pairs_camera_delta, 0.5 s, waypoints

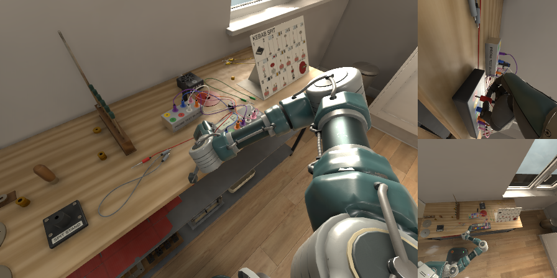R 24 -9 718, 58 -5 82, -71 -53 46, 2, tips 18 34 106, 19 56 108, 7 45 62, -11 43 56, -22 42 51. Base. Camera 600, 0 -65 -76

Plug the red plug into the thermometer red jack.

position x=-1 y=+3 z=+2 grip=-2 thumb thumb_x=+1 thumb_y=+7 thumb_z=-3 index index_x=+1 index_y=-7 index_z=-3 middle middle_x=+0 middle_y=+0 middle_z=+0 ring ring_x=+0 ring_y=+0 ring_z=+0 little little_x=+1 little_y=-1 little_z=+0
